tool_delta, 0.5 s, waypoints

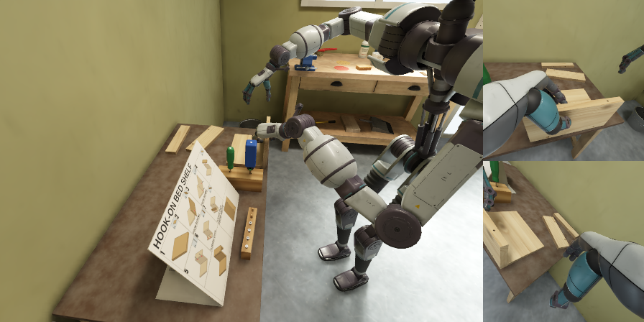R 99 562 1255, 0 100 0, -96 0 -29, 100, tips 21 -2 153, 29 118 155, 6 119 154. L 122 608 937, 5 79 61, 99 1 -10, 24, tips 21 -35 153, 30 -79 155, 5 -79 154. Base. Camera 727, 1 62 78, 100 -1 0

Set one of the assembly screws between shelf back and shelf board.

R500500500500500500501t500499500i500499500m500499500 L500500500499500500538t500519500i500479500m500478500 B500500500
